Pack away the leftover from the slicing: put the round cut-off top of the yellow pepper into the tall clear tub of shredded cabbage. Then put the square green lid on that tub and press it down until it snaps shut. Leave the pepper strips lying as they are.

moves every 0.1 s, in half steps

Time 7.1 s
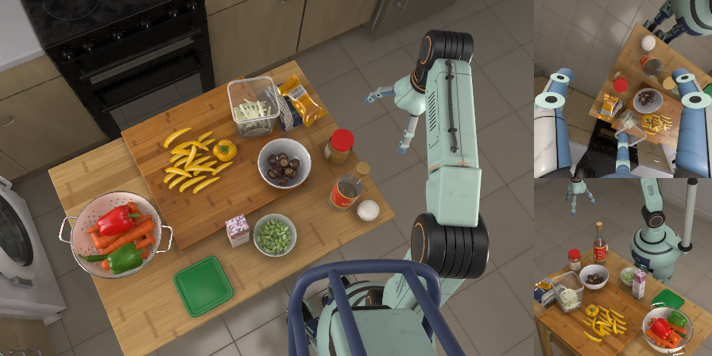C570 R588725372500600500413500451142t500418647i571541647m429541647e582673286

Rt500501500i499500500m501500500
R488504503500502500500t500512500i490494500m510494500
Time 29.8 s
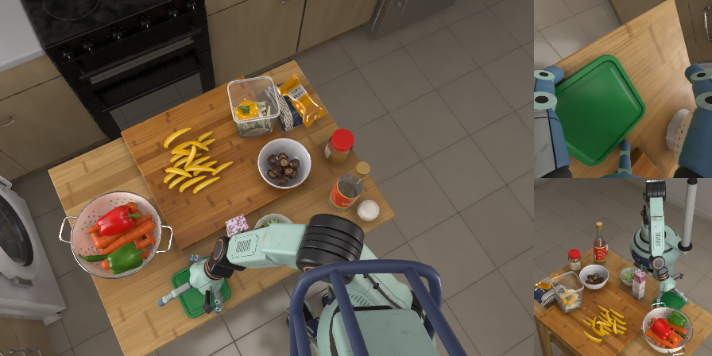C570 R462814280453584472421474555142t500409640i583548639m422550639e536689287

R497516499t500490495
Rt500498501i493496505m500495503
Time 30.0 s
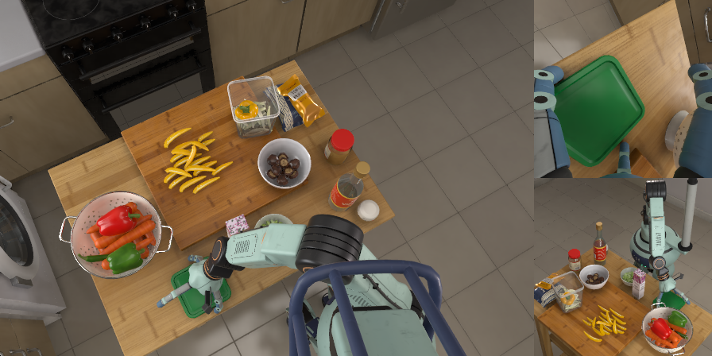C570 R461814279453584472420474554142t500408639i584548638m417551637e536689287

R501508502t500507506i487493509m510491509
R502500499501502504500t500509506i488493508m512490509
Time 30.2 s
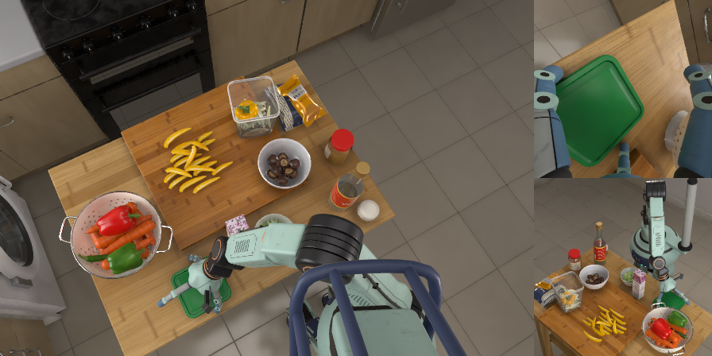C570 R461814280453584471420474554142t500408641i578545642m417551638e536689287

R500500500t500512505i489494504m515488508
Rt500511504i495497502m509491506
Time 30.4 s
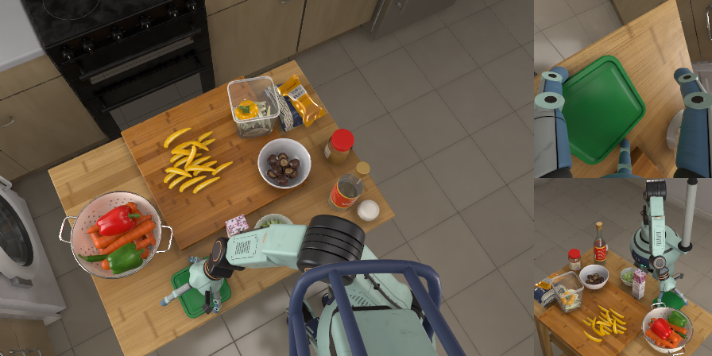C570 R462814280453584473421474556142t500413644i571541646m423549642e537688287

Ri497498501
Rt500498499i498498501m500496501
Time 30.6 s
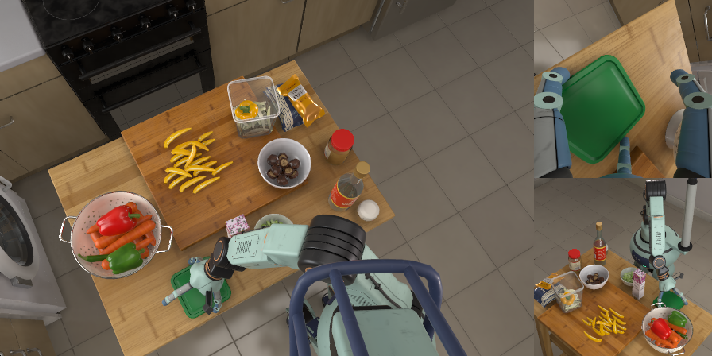C570 R462813279453584473421474555142t500414644i569540647m426547644e537688287

Rt500501500i492496502m505494502
Rt500502501i492495503m506494503
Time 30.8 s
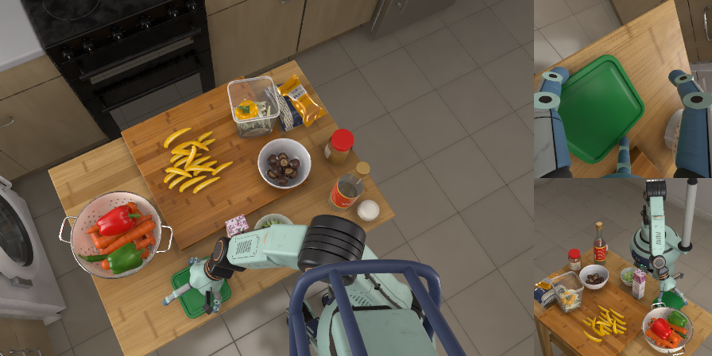C570 R462813280452584473421473555142t500413643i566538648m425545643e537688287

Rt500507503i491495501m509494504
hold
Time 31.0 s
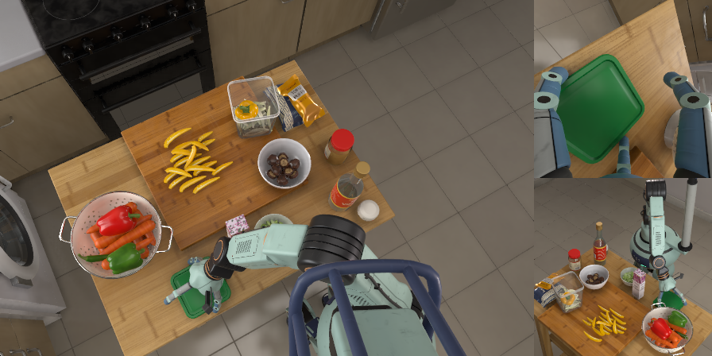C570 R462813280452584473421473555142t500413643i560535649m427545644e537688287

Rt500508504i496498500
Rt500510505i497498500m508492505
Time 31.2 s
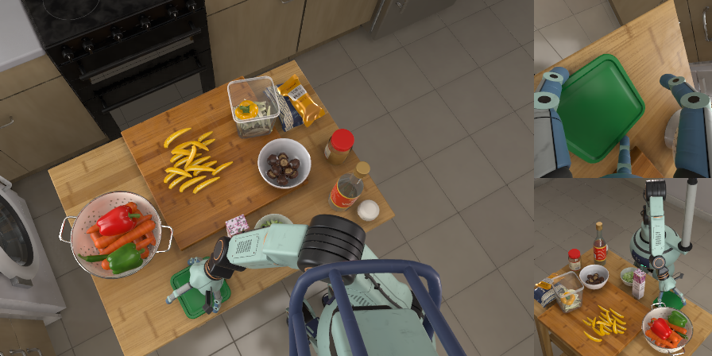C570 R462813280452584472421473555142t500413644i557533649m428546644e537688287

hold
hold
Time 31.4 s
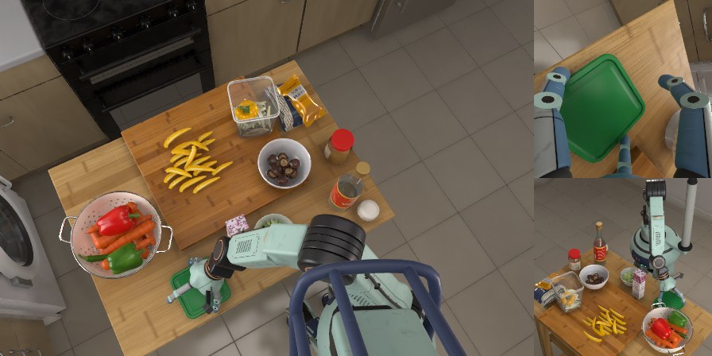C570 R462813280453584472421473555141t500414645i555532649m428546645e537688287

hold
R496502500
R496500500
R496498500
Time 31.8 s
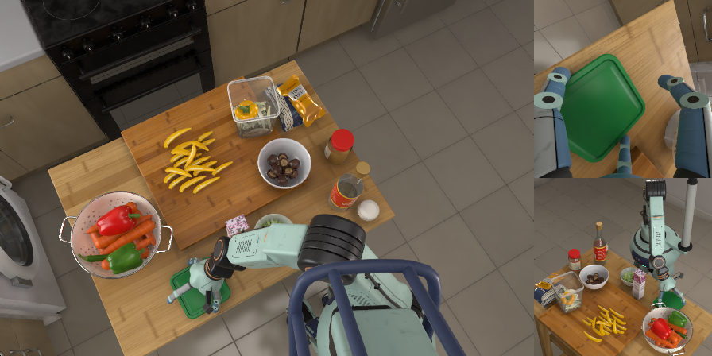C570 R462813279453584472421473555140t500414645i555532649m428546645e537688287

R496496500m506491504
R496492501
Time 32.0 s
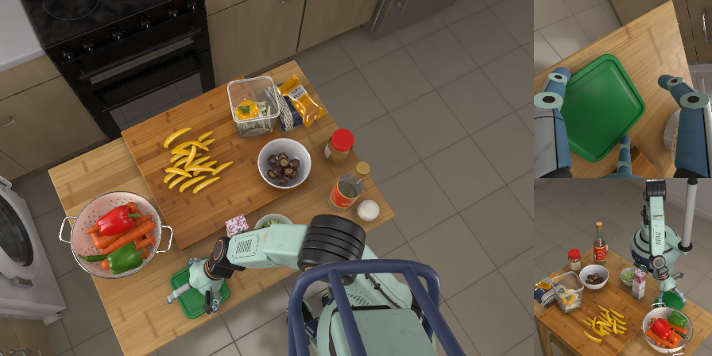C570 R462813279452583472421473555140t500415645i555532649m428546645e537688287

R498484501
R500474500
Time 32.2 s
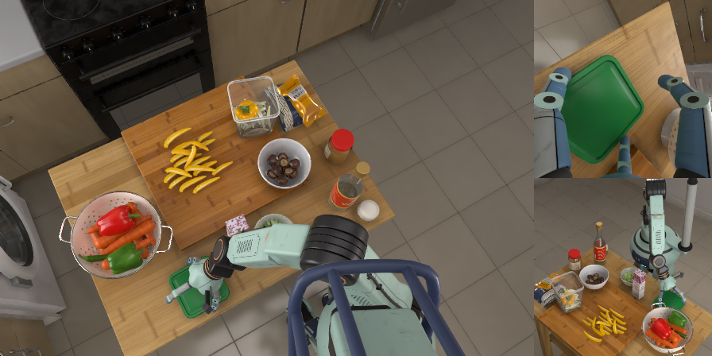C570 R461811280452583472421472555140t500415646i555532649m427546645e538687286

R500456500
R500436500
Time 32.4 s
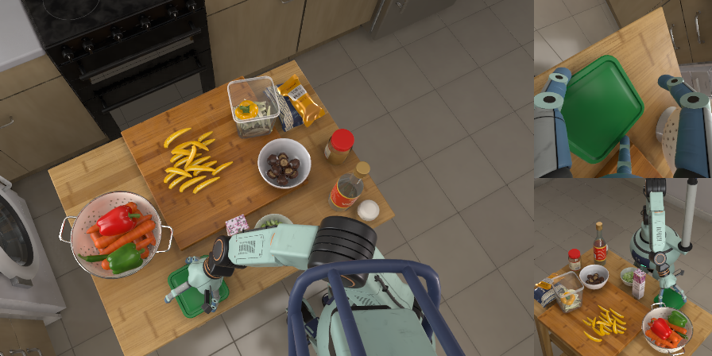C570 R461805280451583472421472555140t500415646i555532649m427546645e541685285

R499416498
R499400498
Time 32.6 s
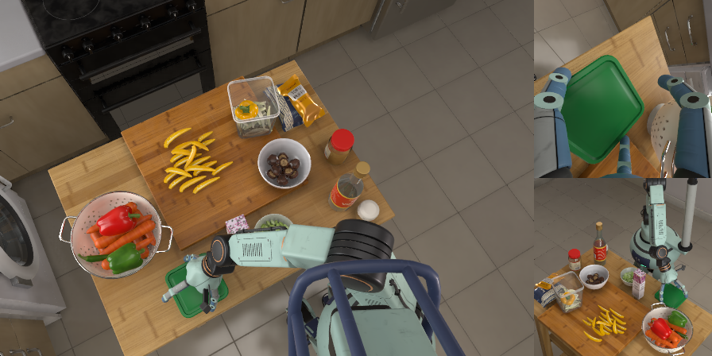C570 R461795279451583473421472555140t500415646i555532649m427546645e547681283

R500394500
R501392502
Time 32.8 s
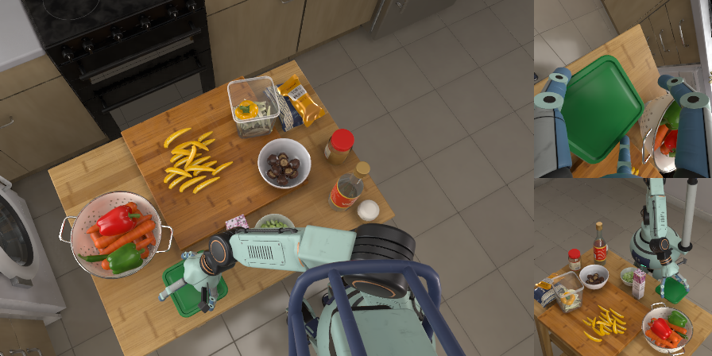C570 R461784280451583473421472555140t500415646i555532649m427546645e555678281

R500390506
R502392516
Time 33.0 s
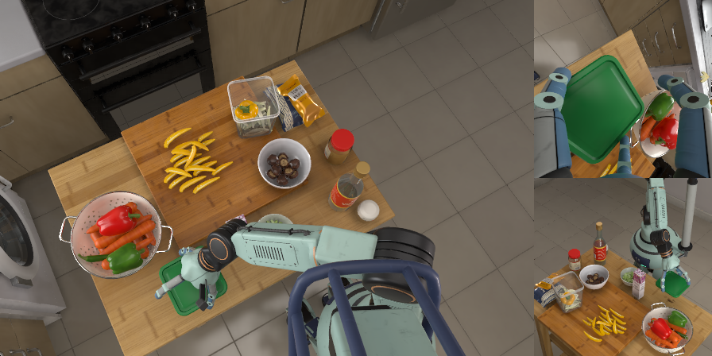C570 R462772281451583473421472555140t500415646i555532649m427546645e562675278

R509404539498502501500
R517420562498506501500
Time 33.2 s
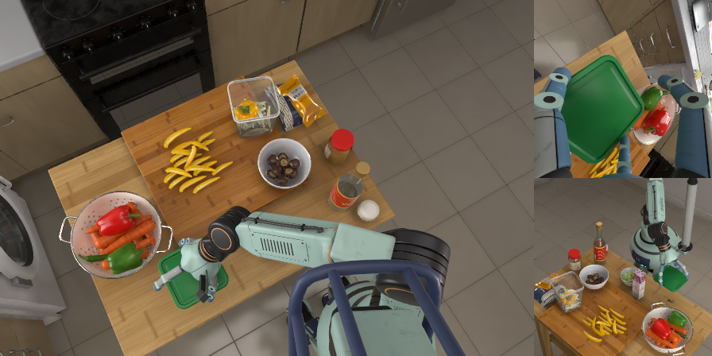C570 R463762286451583473422472556140t500415646i555532649m427546645e567674277

R522444586500508500500
R525470600500508500500
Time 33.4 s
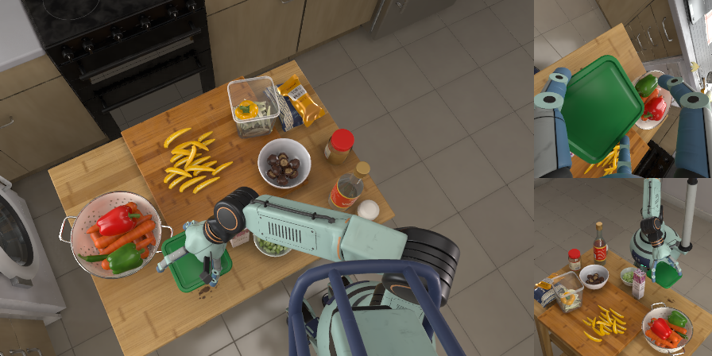C570 R466757295450583475424472558140t500415646i555532649m427546645e570673277

R527490605500508500500
R528500607500508500500
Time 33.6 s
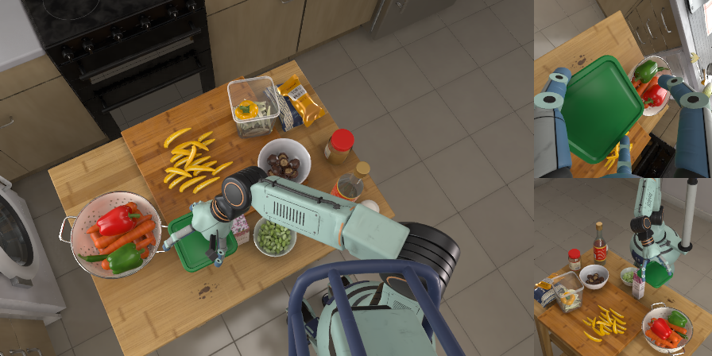C570 R469756307449583476425472560140t500415646i555532649m427546645e570673279

R528504607502508499500
R528504607502508499500
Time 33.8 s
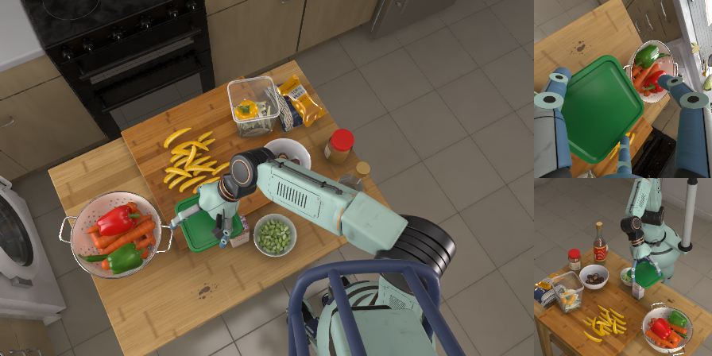C570 R472756319449583477427472562140t500415646i555532649m427546645e568674282

R529504605502510499500
R529504605500510500500
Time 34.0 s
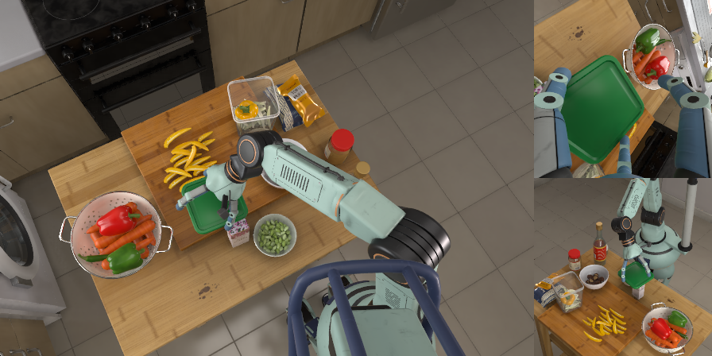C570 R475756330448583479429472565140t500415646i555532649m427546645e567675286

R529504609500510500500
R528504607502508499500
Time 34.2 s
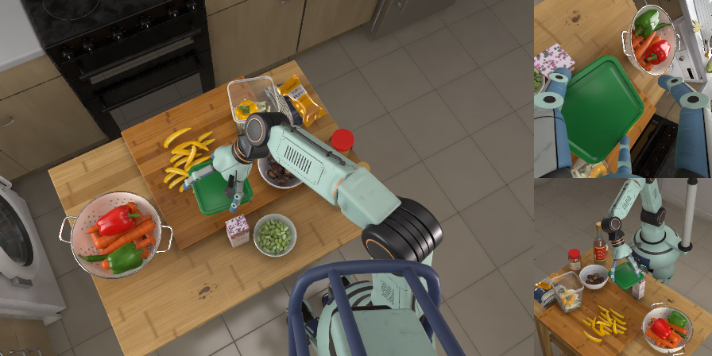C570 R478756342447583480432472567140t500415646i555532649m427546645e565677291

R527504605502508499500
R529502605502510499500
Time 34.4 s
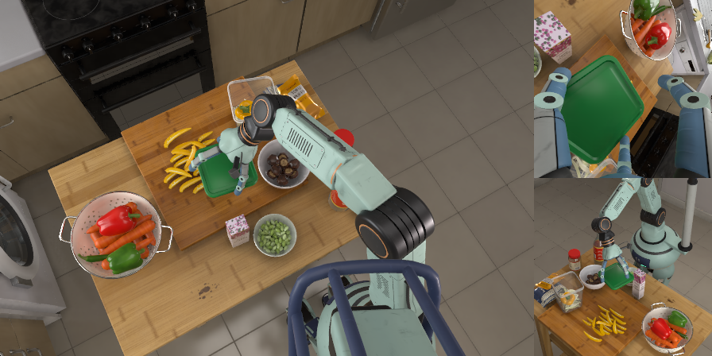C570 R481757354447583482433472569140t500415646i555532649m427546645e563680296

R529502605502510499500
R528502607500510500500
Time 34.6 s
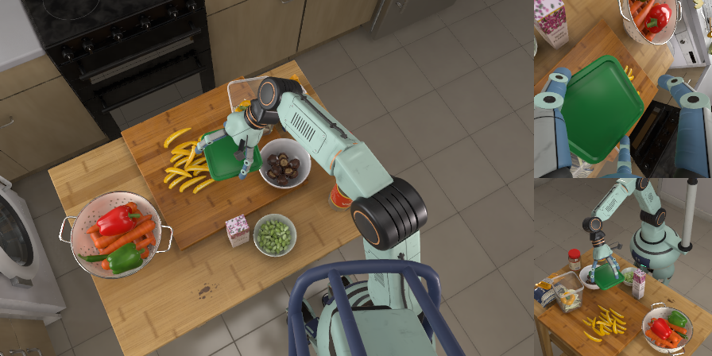C570 R484757365446583484436472572140t500415646i555532649m427546645e562683302

R528504607500510500500
R527504605502508499500
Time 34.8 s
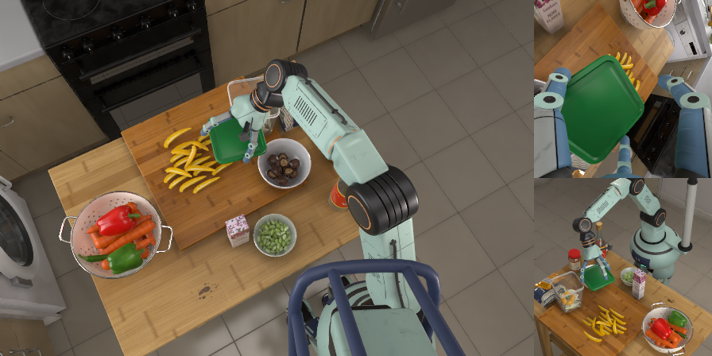C570 R487757377446583486438473574140t500415646i555532649m427546645e561687309

R527506599503506501500
R525510594501506502500
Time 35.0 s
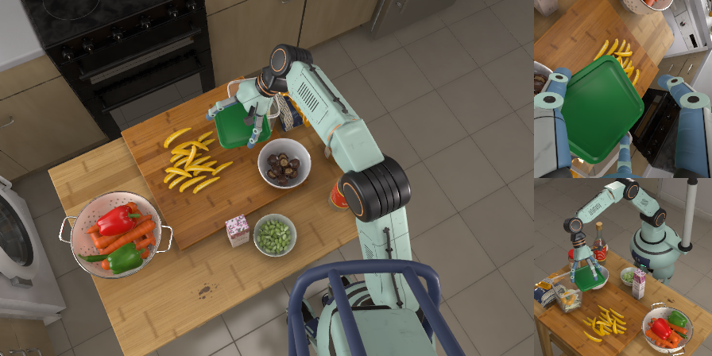C570 R490758388446583487440472575140t500415646i555532649m427546645e560692316

R524514587
R521516580
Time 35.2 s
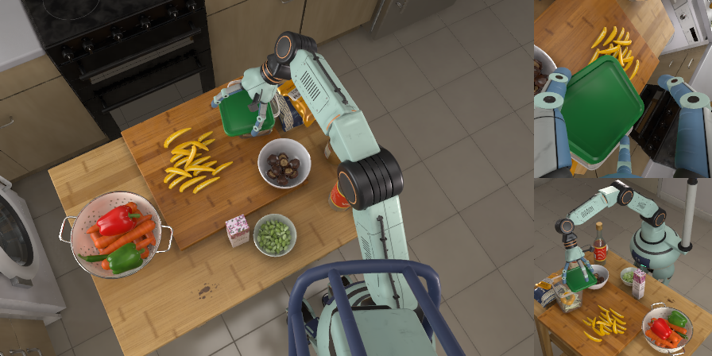C570 R492759397445583487440472575140t500415646i555532649m427546645e560699324

R518516572502502499500
R519516568
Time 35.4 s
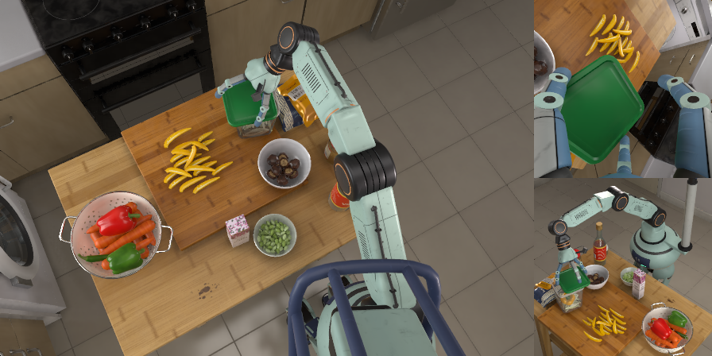C570 R494761405446583488441472576140t500415646i555532649m427546645e559705330

R515514554
R511512539
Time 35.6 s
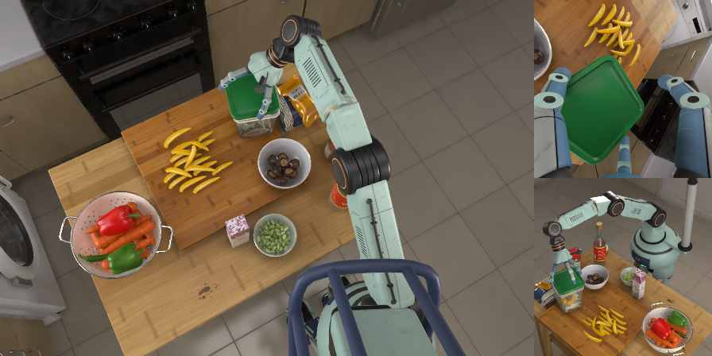C570 R496762410446583488441472576140t500415646i555532649m427546645e559712335

R504506520
R500502506
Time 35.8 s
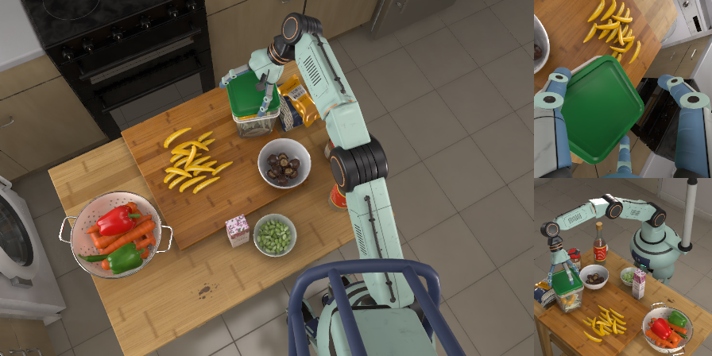C570 R496763412446583488441472576140t500415646i555532649m427546645e559716338

Rt501509503m507490504
hold
R499500498501500502500
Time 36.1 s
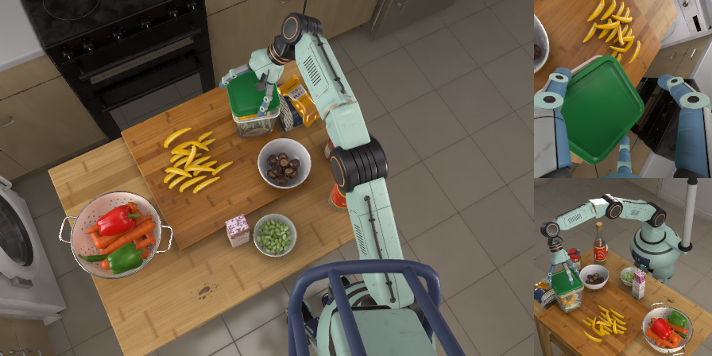C570 R496763412446583488441472576140t500416646i555532649m427546645e559716338

R502506495500500504500
R507512491499502507500
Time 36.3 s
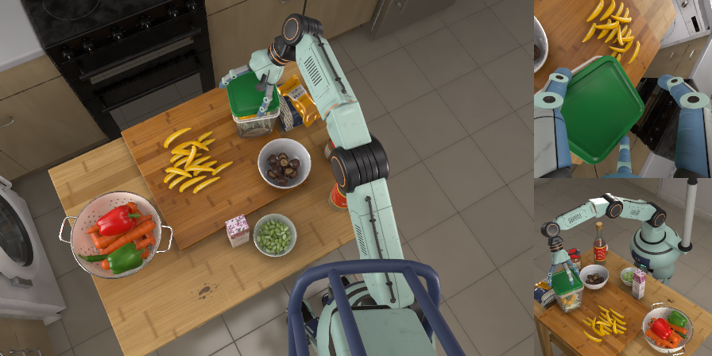C570 R496763411444582488441471576140t500416646i555532649m427546645e560714337

R507514491
R504514494499500503500
